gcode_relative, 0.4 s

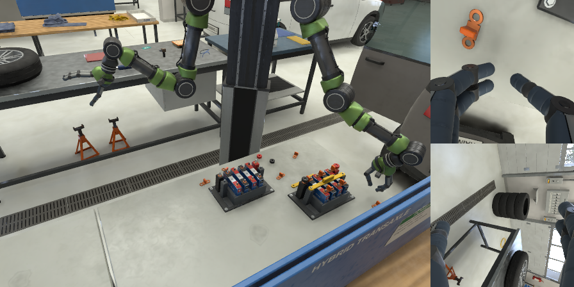R 337 -671 389, 44 -76 -47, 24 -41 88, 126, tips 0 -75 146, 12 74 147, -12 74 147. L 268 643 59, -1 5 -100, -59 -80 -4, 19, tips 0 18 145, 12 -17 147, -12 -17 147. Base. Camera 1259 95 911, -79 -15 -60, -20 98 3

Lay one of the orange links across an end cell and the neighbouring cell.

T2 G91 G1 X14.0 Y3.6 Z5.0 A-1.4 B0.3 C-33.3 S19.2
